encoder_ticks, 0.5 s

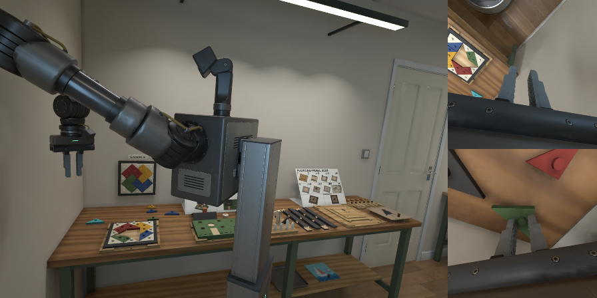R joints 17 75 -122 29 29 40 127, 146 -859 829, 14 -2 -99, 15 99 0, 19. L joints 135 44 -120 127 -73 26 152, 420 299 1219, 0 0 -100, 29 96 0, 19. Torso joints 863. Base. Camera -300 767 1434, 39 -91 -14, -91 -41 8
2246,2902,657,2382,2374,2503,3487,19,3580,2544,682,3498,1216,2349,3780,19,863,0,0,2048

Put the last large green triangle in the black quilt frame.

2205,2884,705,2347,2368,2518,3485,0,3580,2542,682,3497,1216,2349,3781,19,863,0,0,2048
